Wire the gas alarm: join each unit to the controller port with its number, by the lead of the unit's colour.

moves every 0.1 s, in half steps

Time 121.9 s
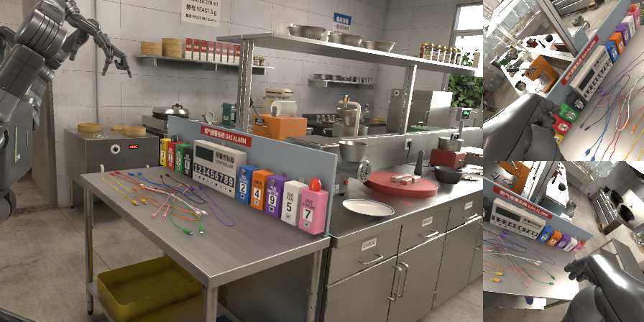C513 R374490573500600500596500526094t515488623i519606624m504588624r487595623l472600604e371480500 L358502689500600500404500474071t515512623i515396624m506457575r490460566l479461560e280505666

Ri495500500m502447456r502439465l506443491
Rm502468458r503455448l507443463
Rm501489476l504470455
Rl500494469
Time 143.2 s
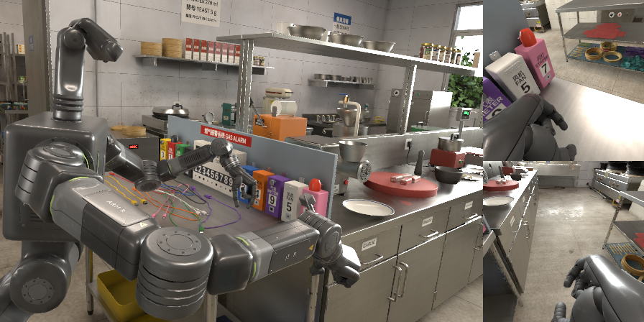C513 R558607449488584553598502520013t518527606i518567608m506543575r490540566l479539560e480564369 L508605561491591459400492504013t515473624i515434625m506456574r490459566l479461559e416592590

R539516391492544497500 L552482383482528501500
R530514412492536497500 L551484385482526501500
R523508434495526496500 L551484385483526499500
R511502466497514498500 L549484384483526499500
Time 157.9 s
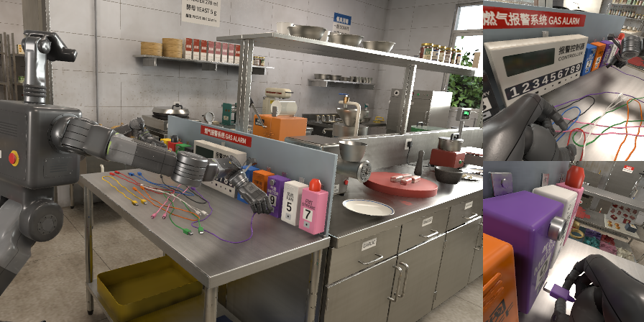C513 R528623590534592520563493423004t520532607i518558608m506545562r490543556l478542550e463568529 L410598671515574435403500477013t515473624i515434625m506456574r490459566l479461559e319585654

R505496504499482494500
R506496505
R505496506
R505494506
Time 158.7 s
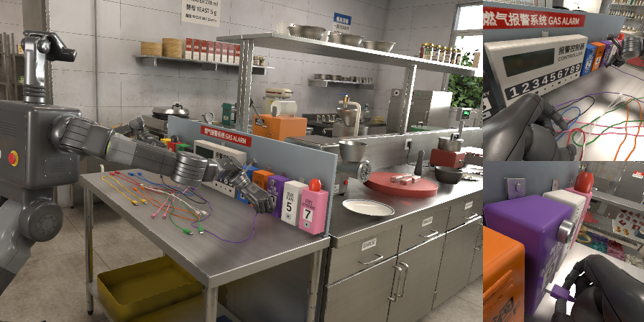C513 R530622592535591522569491428004t519533607i518558608m506545562r490543556l478542550e463568529 L410597671515574435403500477013t515473624i515434625m506456574r490459566l479461559e319585654

Rt502520489i504482488
Rt503522487i504480486
Rt503524485i504478484l501500500
Rt503525484i505478483
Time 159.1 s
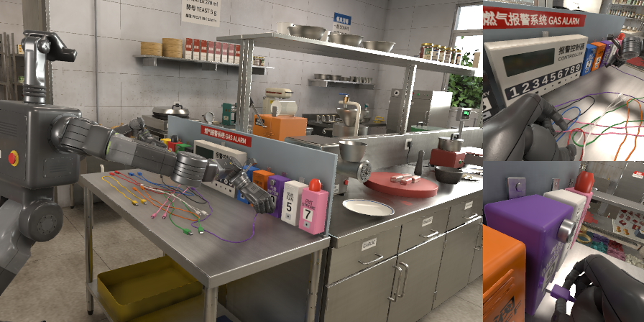C513 R531623592535591522569491428004t519533607i518558608m506545562r490543556l478542551e463568529 L410597671515574435403500477013t515473624i515434625m506456574r490459566l479461559e319585654

hold
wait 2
R500496503500498497500t503527482i506476482
R500496503499500494500t503528480i506475480
Rt504528480
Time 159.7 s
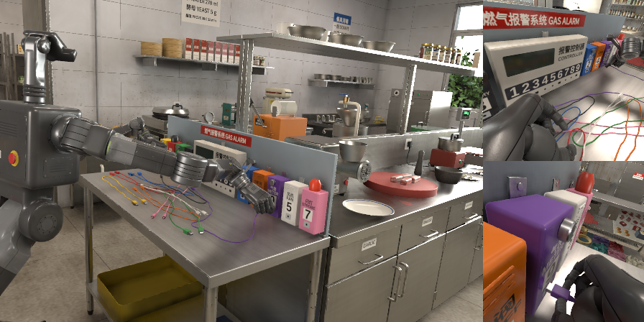C513 R531623592535591522569491428004t519533607i518558608m506545562r490543556l478542551e463568529 L410597671515574435403500477013t515473624i515434625m506456574r490459566l479461559e319585654

R501494506
R504494508500504500500e501494516
R507494510500508500500
R509494512500510500500
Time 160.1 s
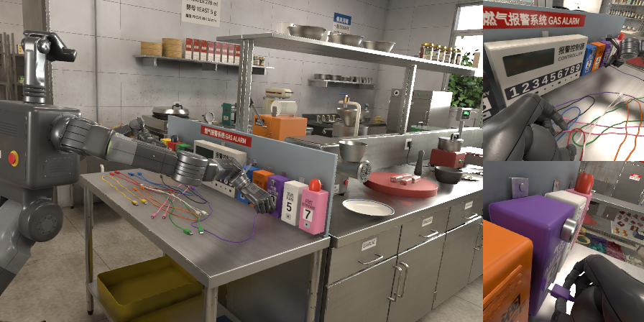C513 R531623592537591521568490427003t519533607i518559608m506545562r490543556l478542551e463568531 L410597671515574435403500477013t515473624i515434625m506456574r490459566l479461559e319585654

R512494514501510498500
R513494515501510498500
R515492517501512498500
R515492517501510498500
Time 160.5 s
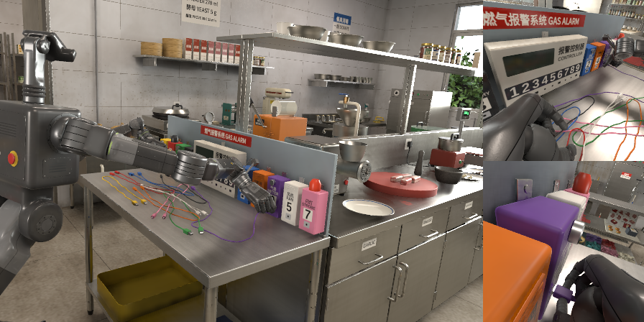C513 R533623594539591518562489422003t517534607i518559608m506545562r490543556l478542551e462569537 L410597671515574435403500477013t515473624i515434625m506456574r490459566l479461559e320585654

R513492515503508500500
R512492514503504500500t505527480
hold
R505494504501490498500
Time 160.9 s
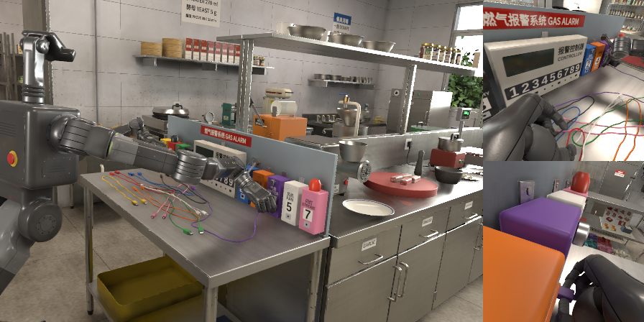C513 R533623595539591517559489420002t515535606i518560609m506545562r490543556l478542551e462569539 L410597671516574435403500477013t515473624i515434625m506456574r490459566l479461559e320585654

R498494496501478498500
R496492495500480500500
hold
R496492499500498500500
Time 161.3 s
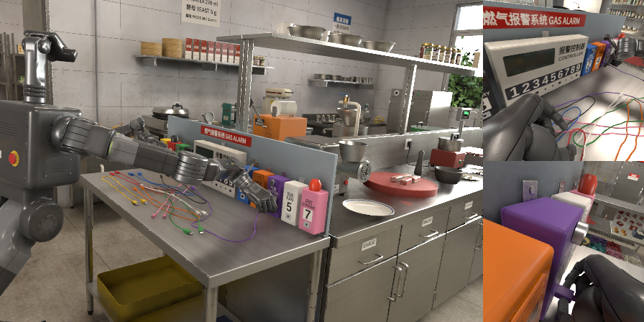C513 R533623594537590521567489426003t516535606i518559609m506545562r490543556l478542551e463568534 L411598671515574435403500477013t515473624i515434625m506456574r490459566l479461559e319585654

hold
hold
hold
R497494500t502515492i503485491
R499496502t499500500i500499500
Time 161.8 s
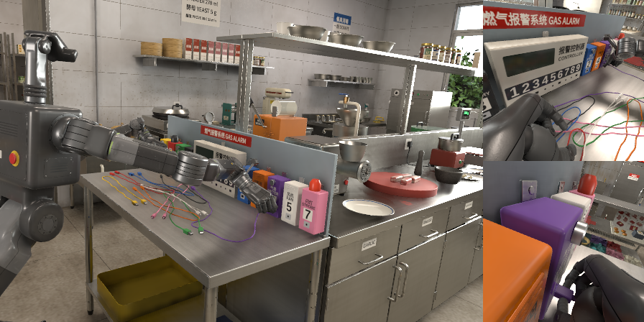C513 R533623594538590521567489426003t517535606i518559609m506545562r490543556l478542551e463568533 L410597671515574435403500477013t515473624i515434625m506456574r490459566l479461559e319585654

Rt500499500i500501500
Rt500499500i499501500
R497498498506500499500t500498499i499501499
R495498496512504501500t500497500i499502499
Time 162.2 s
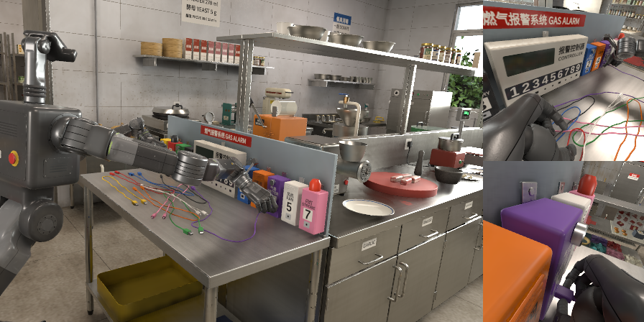C513 R533623594538590521567489426005t516533607i518562609m506545562r490543556l478542551e463568533 L410598671515574435403500477013t515473624i515434625m506456574r490459566l479461559e319585654

R492498494514506501500t500493501i499506499m500499504r500498503l500499503
R492498494514506501500t501496500m500498507r500499503
R492500494516504499500i500502499m500498507r500498506l501498506
R494498495513504500500m500500506r500499505l500499503
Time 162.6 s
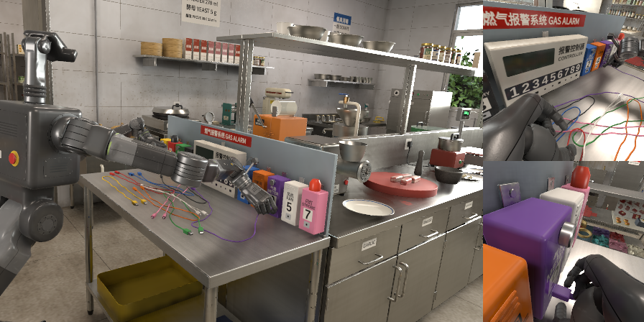C513 R532623594538588529564498423013t517527607i517567608m506543569r490541560l478540555e463568530 L410597671515574435403500477013t515473624i515434625m506456574r490459566l479461559e319585654

R495498496508504499500t500501500m500500505r500500503l500500503
Rm500500503r500500502l500500502
Rm500500503r500500502
R498498499m500501503
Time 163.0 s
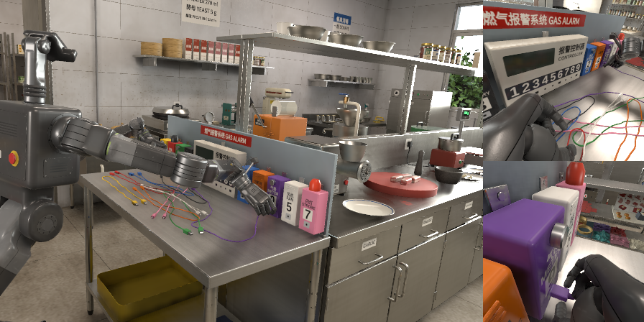C513 R532623594539586532563500422012t517528607i517566608m506543573r490541564l478540558e463568528 L410598671515574435403500477013t515473624i515434625m506456574r490459566l479461559e319585654

Rr500500502l501500501
Rm500501503
hold
Rl500499501
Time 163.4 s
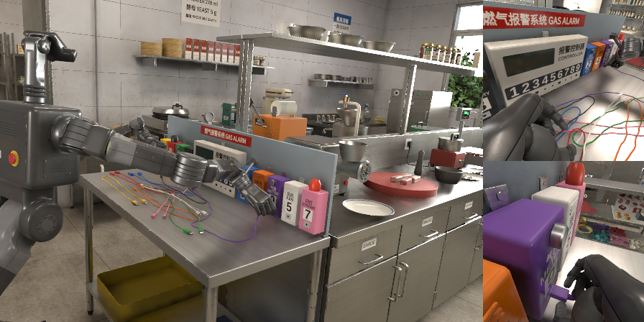C513 R532623593539587531563500422012t517528607i517566608m506544575r490541566l478539560e463568528 L410597671515574435403500477013t515473624i515434625m506456574r490459566l479461559e319585654

hold
Rm499500501
hold
R496490499
R491474495
R481452485
R464434472m500500499
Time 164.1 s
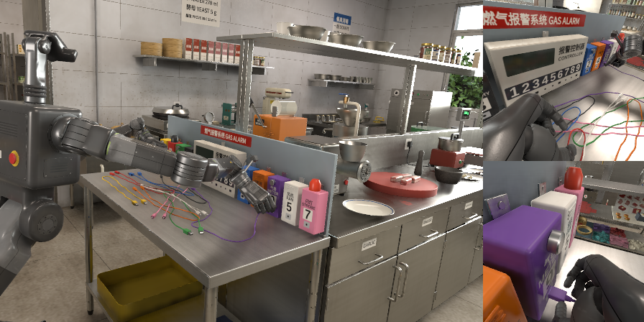C513 R531619593539587531563500422012t517528607i518566608m506544575r490541566l478539560e463567526 L410598671515574435403500477013t515473624i515434625m506456574r490459566l479461559e319585654

R445432473500490500500
R429440491500474500500
R424460520500458500500e498470450
R428480548500446500500
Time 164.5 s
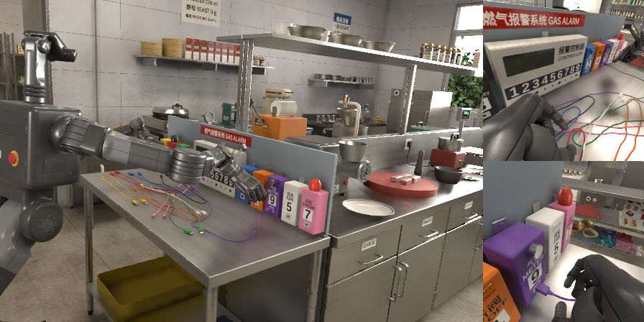C513 R521609590536586535570500429012t517528607i518566608m506544575r490541566l478539560e463561515 L410597671515574435403500477013t515473624i515434625m506456574r490459566l479461559e319585654

R434496566500440500500
R438502571500438500500
R438502571502438501500
R438500571502438501500
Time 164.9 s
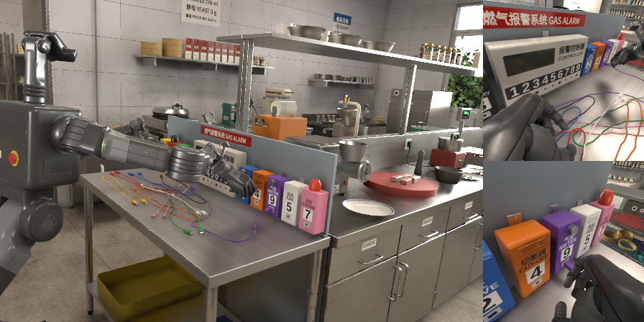C513 R507609604517586547594500465012t517528607i518566608m506544575r490541566l478539560e462560512 L410598671515574435403500477013t515473624i515434625m506456574r490459566l479461559e319585654

R441500570500438500500
R440500572500438500500
R440502572500438500500
R441502570500438500500
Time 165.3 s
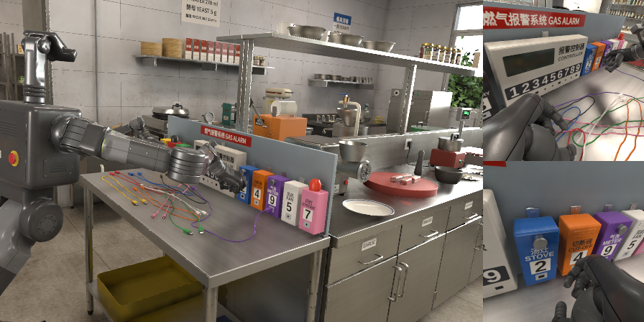C513 R495610618497587550600500506012t517528607i518566608m506544574r490541566l478539560e463561514 L410597671515574435403500477013t515473624i515434625m506456574r490459566l479461559e319585654

R450500562501446498500
R459498550503458500500e504496521
R474498530502474501500e503496515
hold
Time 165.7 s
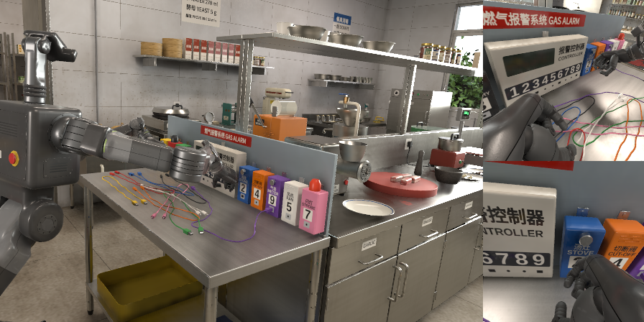C513 R486610628483586547594500534012t517528607i518566608m506544574r490541566l478539560e463561518 L410598671515574435403500477013t515473624i515434625m506456574r490459566l479461559e319585654

R493498502
hold
hold
B500501500
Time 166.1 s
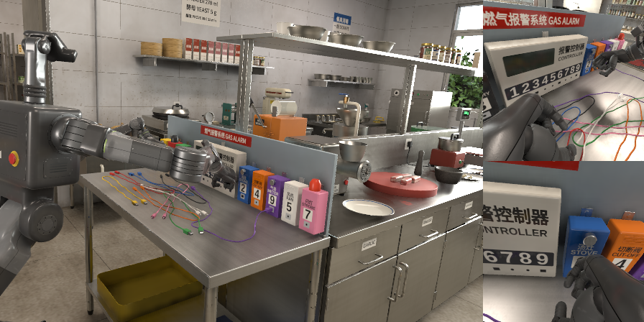C513 R486610628482586547594500535012t517528607i518566608m506544575r490541566l478539560e463562518 L410597671515574435403500477013t515473624i515434625m506456574r490459566l479461559e319585654

B503508503
R497496500 B508521508
B514536514
B518548518
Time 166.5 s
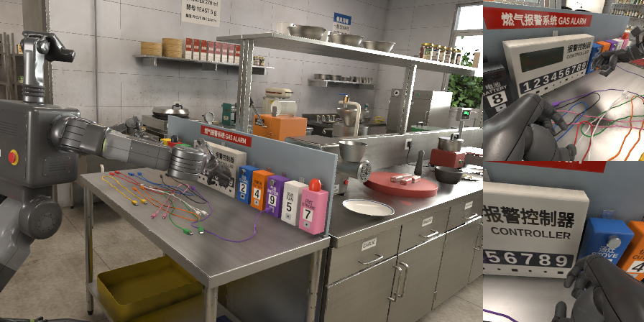C513 R480610637481586547593501537012t517528607i518566608m506544574r490541566l478539560e459562527 L404597678516575436403500475013t515473624i515434625m506456574r490459566l479461559e312585660

B521555520
B521555520
B519550518
B514539514
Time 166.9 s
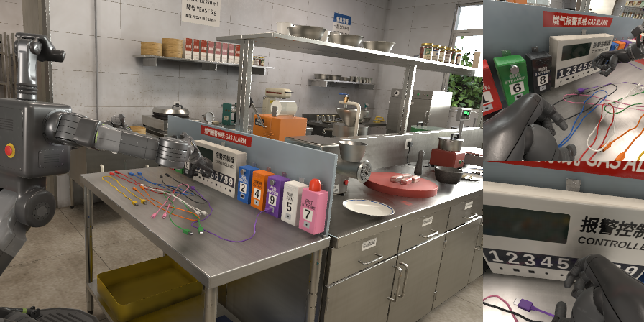C513 R457610668478587545590500543012t517528607i518566608m506544575r490541566l478539560e446562553 L378598705521574436405500469013t515473624i515434625m506456574r490459566l479461559e291585678

R505498491 B509524509
hold
hold
hold
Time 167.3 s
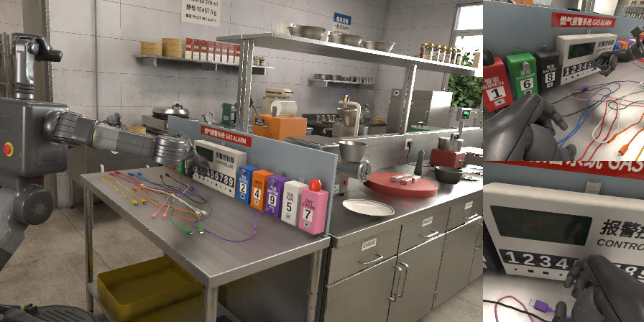C513 R454610672478586545590500544012t517528607i518566608m506544574r490541566l478539560e441561559 L374597708522574437405500468013t515473624i515434625m506456574r490459566l479461559e286585682

hold
hold
hold
hold
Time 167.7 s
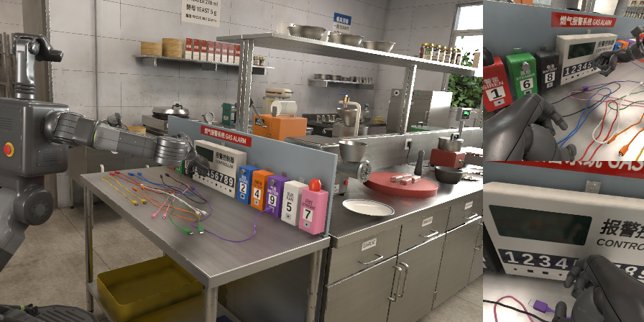C513 R454610672478586545590500544012t517528607i518566608m506544574r490541566l478539560e442562560 L374598708521574437405500468013t515473624i515434625m506456574r490459566l479461559e286585682

hold
hold
hold
hold
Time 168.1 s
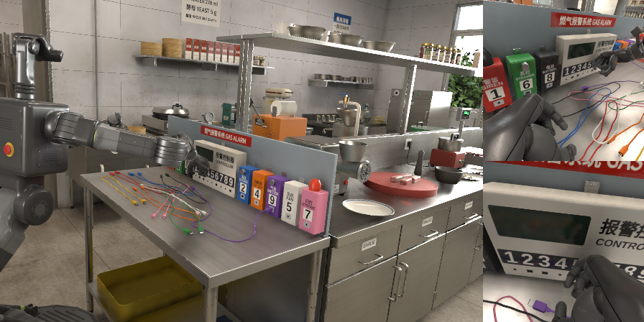C513 R454610672478586545590500544012t517528607i518566608m506544575r490541566l478539560e442562560 L375597707521574437405500468013t515473624i515434625m506456574r490459566l479461559e286585682

R491518511t500501500i500499500
R487540523t500502499i500498499
R480566535t501507498i501494498m501500497r500500498l501501498
R480574540500500497500t501500500i500499500m501500500r500499500l501500500
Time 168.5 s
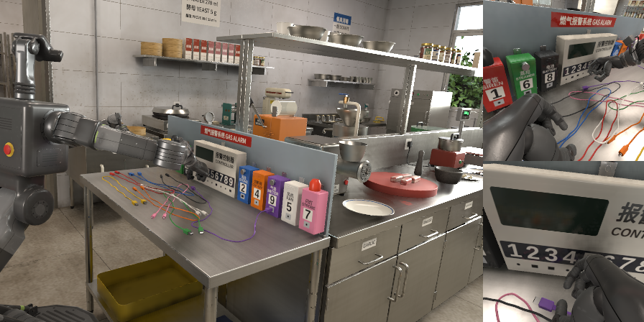C513 R452617675478586545590501544008t517531606i518564607m506543573r490541566l479539559e441565564 L375597707521574437405500468013t515473624i515434625m506456574r490459566l479461559e286585682

R480574535t500498501m500500501
R486564525r500500501l500500501
R492548514
R494536505500500500500
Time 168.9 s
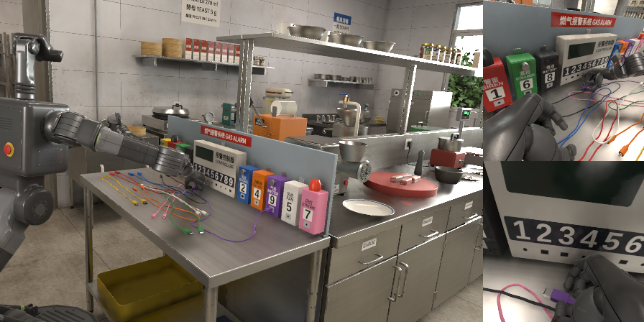C513 R450631681478587545590500544010t517529607i518565607m506543574r490540566l479539560e439572570 L375597707521574437405500468013t515473624i515434625m506456574r490459566l479461559e286585682

R497518500
hold
hold
R497504500
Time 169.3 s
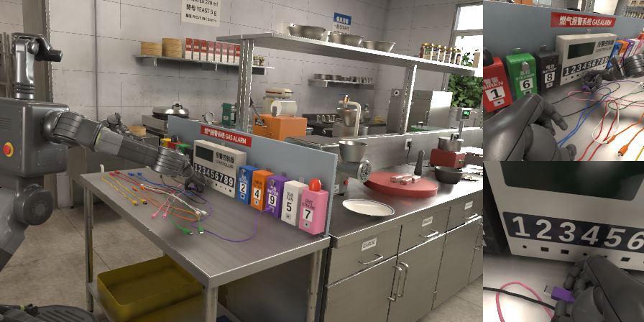C513 R450632681478586545590500544010t518529606i518565607m506543574r490540566l479539560e439573571 L375597707521574437405500468013t515473624i515434625m506456574r490459566l479461559e286585682

hold
Rt499499501
hold
hold
R496504499t499505501i500496501
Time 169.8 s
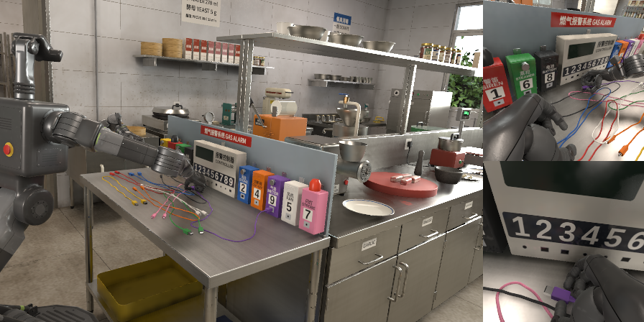C513 R450632681478586545590500544010t518529606i518564607m506543574r490540566l479539560e439573571 L375597707521574437405500468013t515473624i515434625m506456574r490459566l479461559e286585682

R494504501
Ri501495500
R497506500t500498500i501494499
Rt500502498i501495497
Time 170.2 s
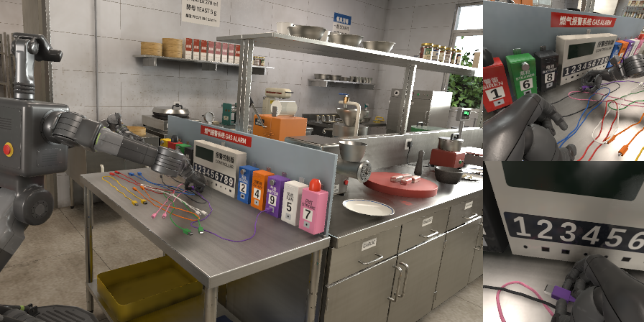C513 R450632681478587545590500544005t518531606i518559608m506543574r490540566l479539560e439573571 L375597707521574437405500468013t515473624i515434625m506456574r490459566l479461559e286585682

Rt501512494i502487492m500500497r500500497l500500498
R496506499t502522489i504481487
R496502499t502524487i505478485m500500497r500500497l501500497
R496482499m500500497r500500497e503488500
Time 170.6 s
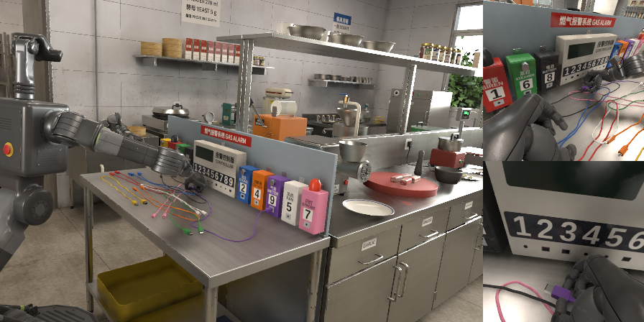C513 R450632681478587545590500544003t519533606i518559608m506543571r490540563l479539557e439573571 L375597707521574437405500468013t515473624i515434625m506456574r490459566l479461559e286585682

R497458498500502500500t502524486i505477484m500500497r500500497l501501497e508474496
R503430487500510500500t502524485m500500497r500500497e511468486
R509420472498520499500m500500497r500500497l500500498
R521434453498536499500m500500497l500500498
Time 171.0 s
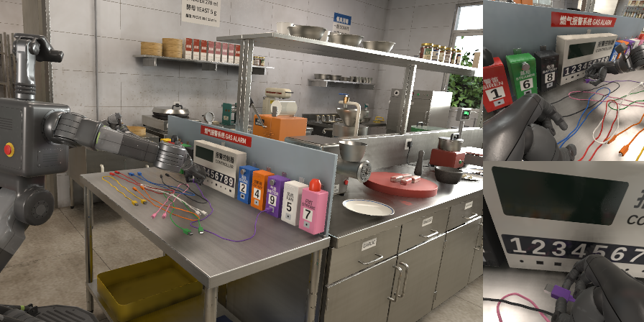C513 R450622679481587546592500539003t519533607i518559609m506543567r490540560l479540554e440568569 L375598708521574437405500468013t515473624i515434625m506456574r490459566l479461559e286585682

R530458438497550500500i505476482m500500497r500501497l500500498
R536484430496558502500
R538494428494560501500m500501498l500501498
R536500430494560501500
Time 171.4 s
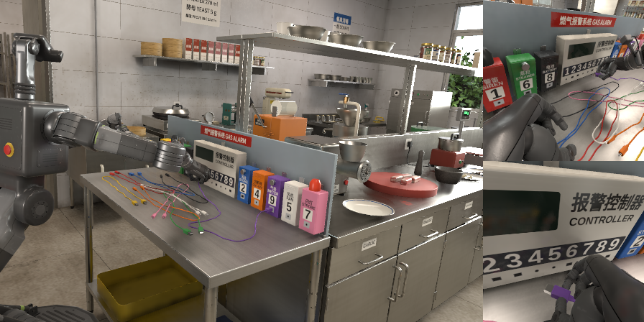C513 R458617667497588548600501505003t519533607i518559609m506544564r490541557l479540552e441567564 L375597707521574437405500468013t515473624i515434625m506456574r490459566l479461559e286585682

R536498430496560499500r499501499
R538498428496560499500e500496500
R538498431496560499500
R538498431496560502500
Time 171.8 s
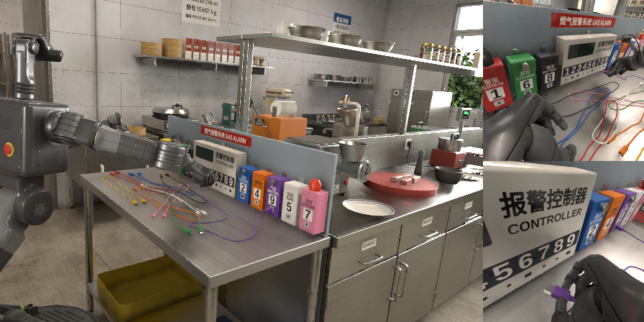C513 R467617652517589542592501461003t519533607i518559609m506545563r490542556l478541551e441566563 L375597707521574437405500468013t515473624i515434625m506456574r490459566l479461559e286585682

R538500431496560502500
R537500432494560501500
R536498434494558501500
R529498446496546499500
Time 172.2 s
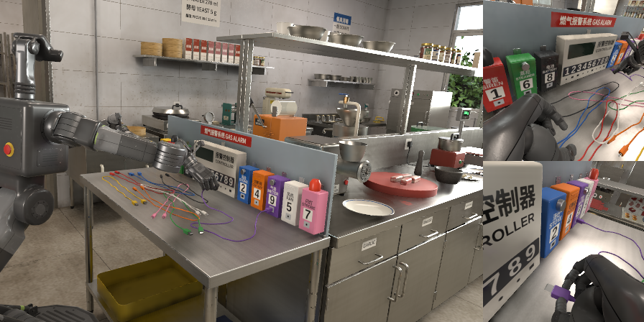C513 R475618639530590531571500430003t519533607i518559609m506545563r490542556l478541551e441567564 L375598707521574437405500468013t515473624i515434625m506456574r490459566l479461559e286585682

R520498460497534500500
R510498480
R502498491500508500500
hold
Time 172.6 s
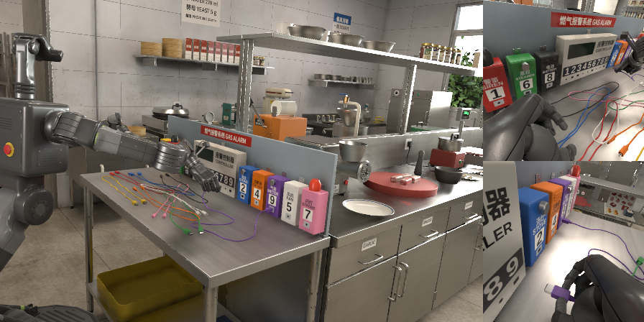C513 R477618635534590527562500422003t519533607i518559609m506545563r490542556l478541551e440568565 L375597707521574437405500468013t515473624i515434625m506456574r490459566l479461559e286585682

hold
R497496500
R505502506500498497500
R519510517502494494500
R532518527503492492500e498504519
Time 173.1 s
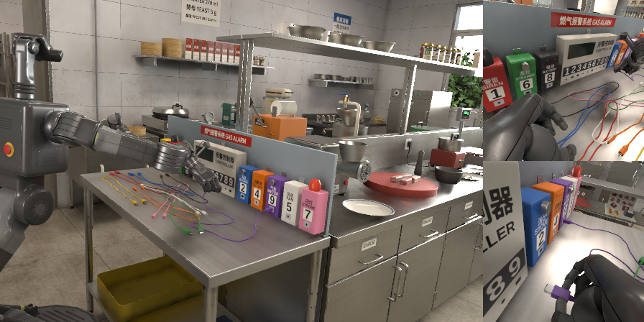C513 R479619636535590527564499423003t519533607i518559609m506545563r490542556l478541551e440569566 L375597707521574437405500468013t515473624i515434625m506456574r490459566l479461559e286585682

R540516530503492492500
R536510528
R529506525502498497500
R518500516
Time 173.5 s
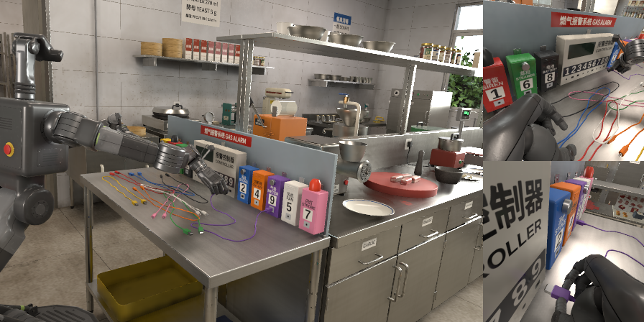C513 R486622642536588530566498425003t519533607i518559609m506545563r490542556l478541551e440569570 L375597707521574437405500468013t515473624i515434625m506456574r490459566l479461559e286585682

hold
hold
R498496499
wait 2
R500498500
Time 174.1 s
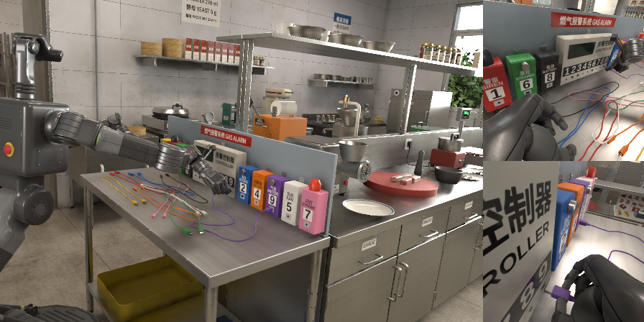C513 R487622643537588530566498425003t519533607i518559609m506545563r490542556l478541551e440570571 L375597707521574437405500468013t515473624i515434625m506456574r490459566l479461559e286585682

R503498502501500498500
R505498504
R506496505
R506496505
